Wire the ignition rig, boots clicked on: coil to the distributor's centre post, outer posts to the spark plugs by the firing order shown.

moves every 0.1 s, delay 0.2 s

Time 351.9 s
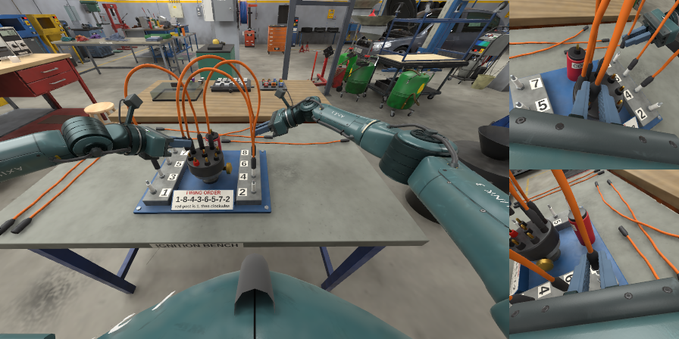C543 R500583388416550521525500597015e573546307 L450568353550551571582498443015e372538260 E500543

hold
hold
hold
R500502501 L500502500
R500503501 L500504500
R499505500 L500506500
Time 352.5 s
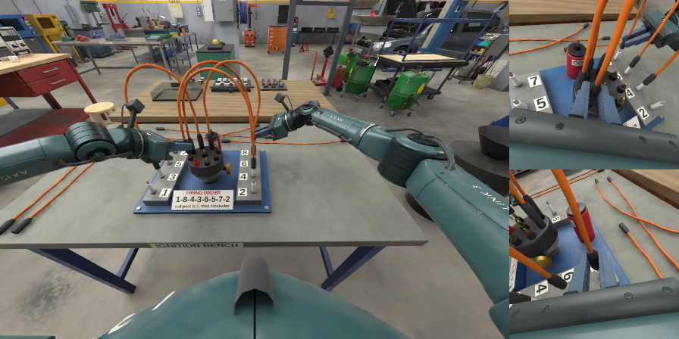C543 R500585388416550521524500597015e573548306 L450570353550551570583498444015e372539260 E500543

R499507500 L500507500
R500512500500500499500 L501513500499500501500
R500518501499500498500 L501521500497500501500
R500523501498500496500 L501526501496500502500
R499525501498500495500 L501530501494500503500
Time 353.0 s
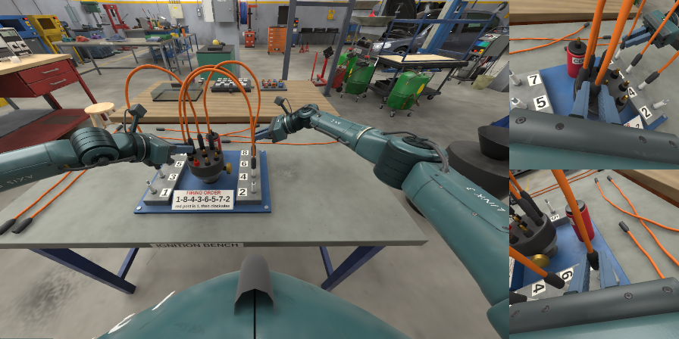C542 R500588388416550521524499597015e572549307 L450573354549550571583499444015e372540261 E500543

R499528501 L501532501
R499529502498500495500 L501530501
L501530501492500502500
hold
hold
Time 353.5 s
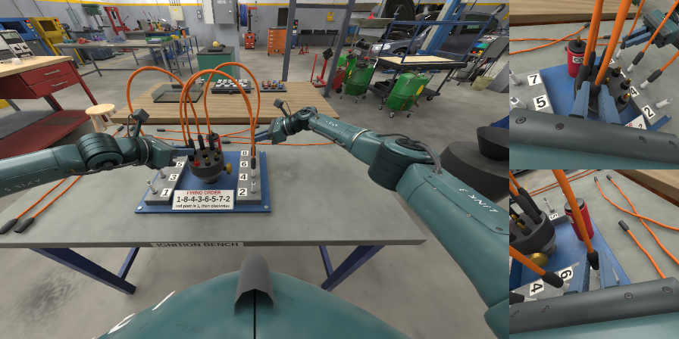C542 R500589390416550522525499597015e569551309 L450575355549549572583500444015e372541263 E500543

hold
R499527502497500495500 L502533501491500503500
L502536501
R500520502498500496500
R500512501498500498500
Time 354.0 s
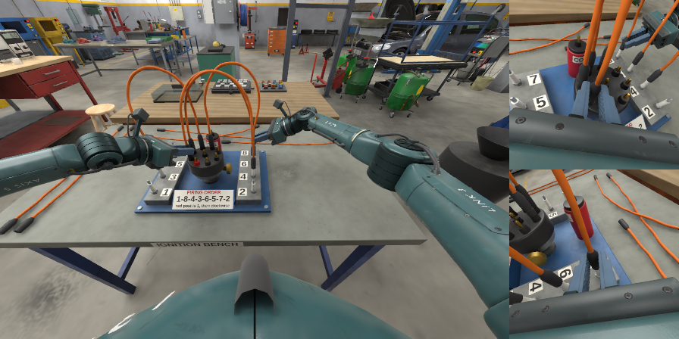C542 R500590390417551522525499597015e569551309 L450574355549549572583500444015e372541263 E500543

R500504501498500499500
R500497501498500500500
R500496501
hold
R500496501499499501500
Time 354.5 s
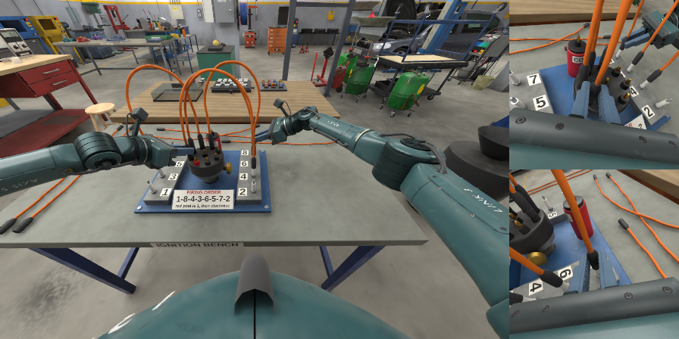C542 R500589388417551522525499597015e571550307 L450574354549549572582500443015e372541261 E500543

hold
hold
L502538501490500504500
hold
L501529501492500503500e504501509
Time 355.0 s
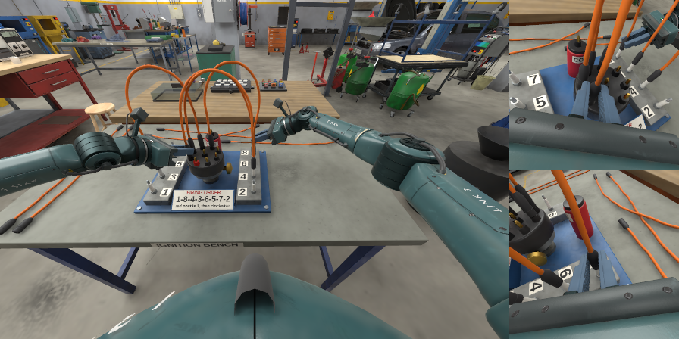C542 R500590388417551522525499597015e571550307 L450574354549549572582500443015e372541261 E500543

L501518501494499501500e502499505
L501508501496499500500e501499503
L501500501497500499500e501496503
L501498501e501497502
hold
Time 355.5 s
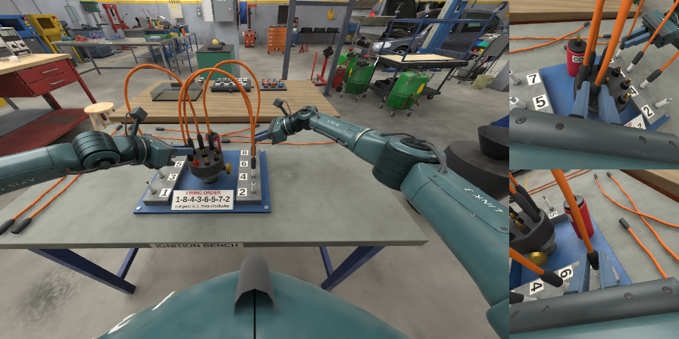C543 R500589388417551521524500597015e572550306 L450574353549550571582499443015e372540260 E500543

hold
L501498500
R501496501501501501510 L501498500501500500510
R501496501501501501509 L501498500501500500509
hold
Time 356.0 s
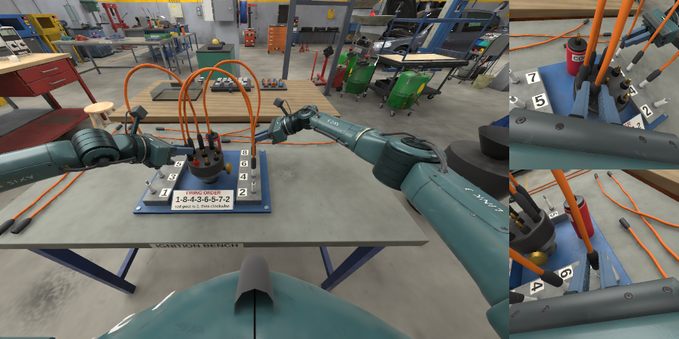C543 R500589387417551520524500597015e572550306 L450574353550551570582498443016e372539260 E500543

hold
R500502499 L499500499
R506497498 L496496494
R514493497500500500516 L491492488500499500516
R522489495 L487488482
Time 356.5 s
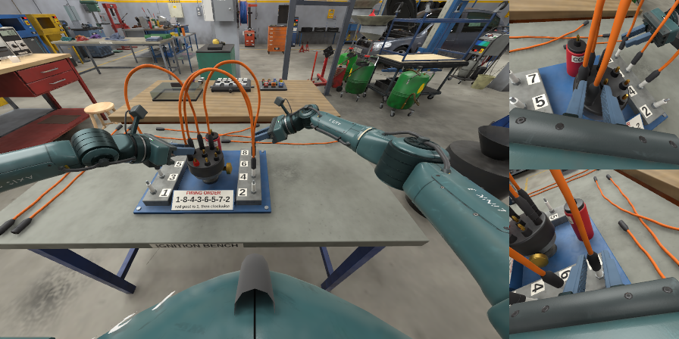C543 R500588388416550521525500597024e573549306 L450573353550551570582498443024e372539260 E500543

R527485494 L483486476
R533483494499499498500 L480484470500501499500
R536483494499499496500e525482492 L480484467500503499500
R539486494499499492500 L481486465500504500500
R540491494499498488500 L484491464500506500500
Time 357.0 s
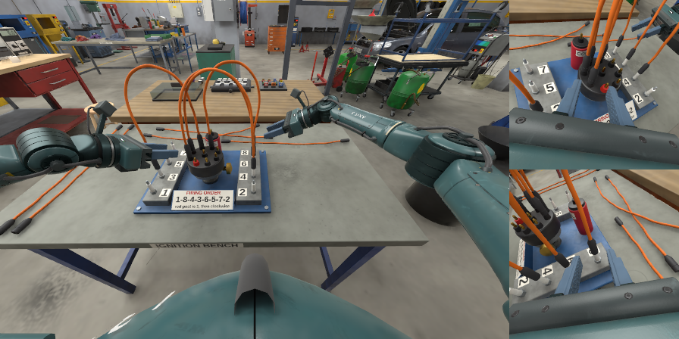C543 R515580385417552521524500597040e584546304 L441566340550550570582498443040e368537246 E500543

R540497493498497483500 L489496466500509500500
R539502493497497479500 L493500469500511500500
R538505493497497476500 L496503470500512500500e503504472
R539507493497497474500 L498505470500513500500e505507473
R540507492497496474500 L499505469501514499500
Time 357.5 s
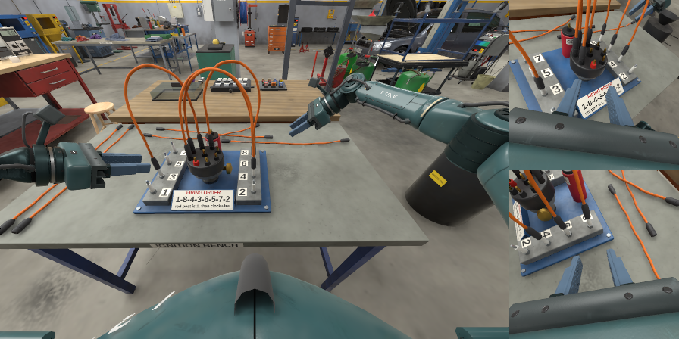C543 R536577382435574516520497598040e592534301 L435563321560551562573498431040e367537223 E500543

R540506493497496474500 L499504470501514499500
R540506493497497474500 L499505469500514500500
R540505493497497473500 L499505468500514500500
R540504492497496474500 L499505469501513500500
R540503492497496474500e494486499 L499506469501513500500
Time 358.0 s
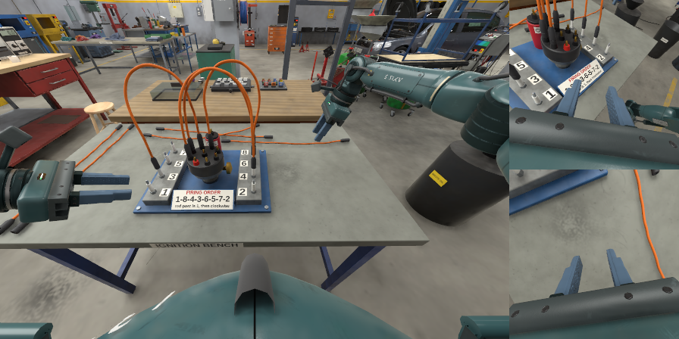C543 R559580377478597508512495599040e591524300 L435565304574550545553499415040e369540210 E500543

R541503493497497474500e493487500 L499506468500514500500e506507485
R540502494497497474500 L499505468500514500500e506507485
R537502494497497476500 L499504471500513500500e505504487
R533501494498497478500e500501500 L499505474500511500500e505503489
R529500495498497482500e504506500 L498504478500509500500
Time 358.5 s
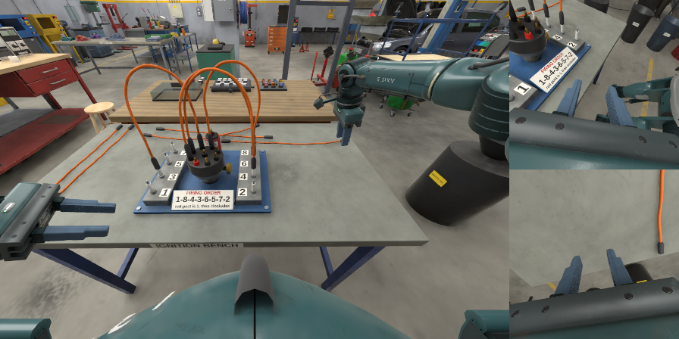C543 R581581374526597502503497600040e587518301 L434568287583549526530500405040e373543200 E500543

R523500496498498485500e504508500 L499503481500508500500
R513500498499499491500 L499502489500505500500
hold
hold
hold
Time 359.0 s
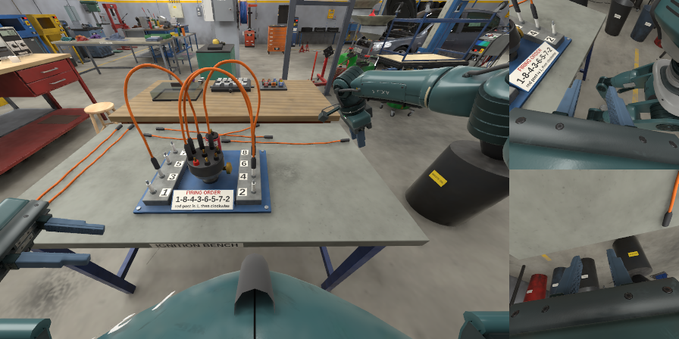C543 R593581372550587501498500600040e588519301 L433570278586549515517500401040e375544195 E500543

hold
B501500500
B508498500
B520494501
B533491501
B545488502
B554485502
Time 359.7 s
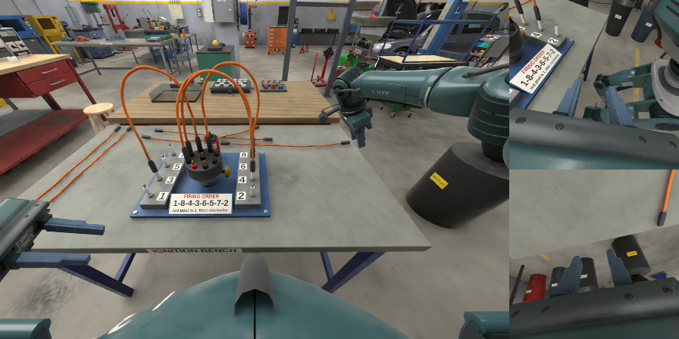C542 R592581372550587501498499600040e588519301 L433570278586549515517501401040e375544196 E500543

B557484502
B557484502
B553485502
B547487502
B536490501
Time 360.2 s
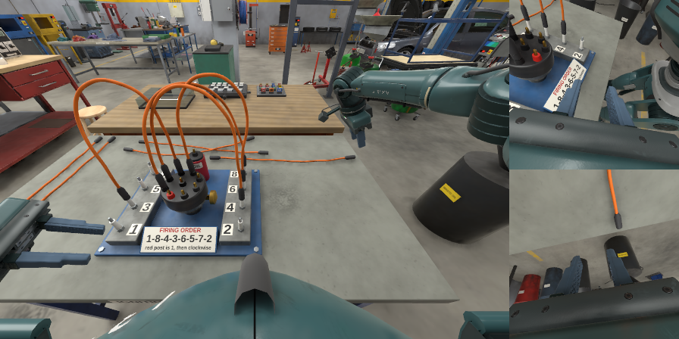C543 R592581371550587501499500600040e588519300 L433570278586549515517500401040e375544195 E500543

B523493501
B510497500
hold
hold
hold
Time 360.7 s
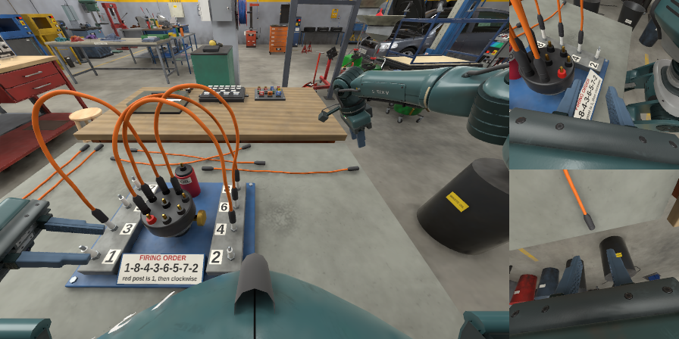C543 R592581371550587501499500600040e588519301 L433570278586549515517500401040e375544195 E500543

hold
hold
hold
R500508500500499500500
R500516499500497500500
R500523499500495500500
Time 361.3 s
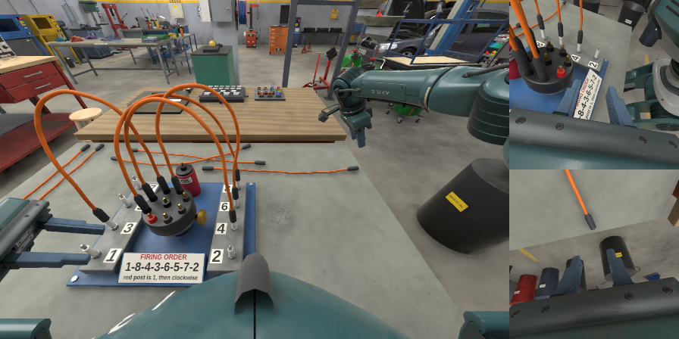C543 R592581372550587501498499600040e588519301 L433570278586549515517500401040e375544196 E500543

R499525499500495500500
R499527499500495500500
R499527499500495500500
R500524499500496500500
R500518499500496500500
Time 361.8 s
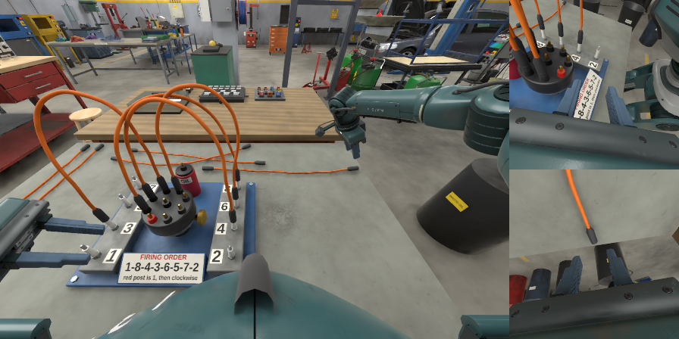C543 R592593371550587505490500600040e590524301 L433570278586549515517500401040e375544196 E500543

R499510499
R500503500
R500500500
hold
R501500500500500500492
R504505501
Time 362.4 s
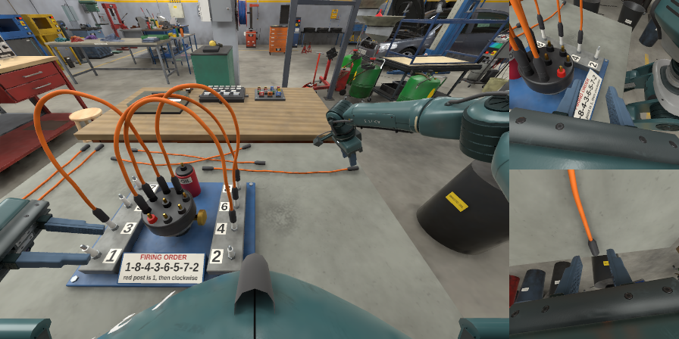C543 R592601371549587507485500599040e591527301 L433570278586549515517500401040e375544196 E500543

R508510501
R511514500
R512516500501499500500e508514498
R511517501
R510516501
